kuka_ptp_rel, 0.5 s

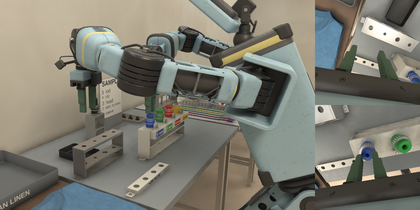R joints 137 2 -102 91 -69 79 -86, 432 69 190, 0 0 -100, -16 -99 0, 21. L joints 131 47 -91 86 99 -100 40, 556 307 246, 0 0 -100, 1 -100 0, 44. Torso joints 405. Base. Camera 42 1107 501, 32 -91 -26, -94 -33 2

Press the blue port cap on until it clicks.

R: PTP_REL {A1 -0.72, A2 -0.07, A3 -0.49, A4 0.21, A5 -0.73, A6 -0.62, A7 0.25}
R: GRIP(11.9)
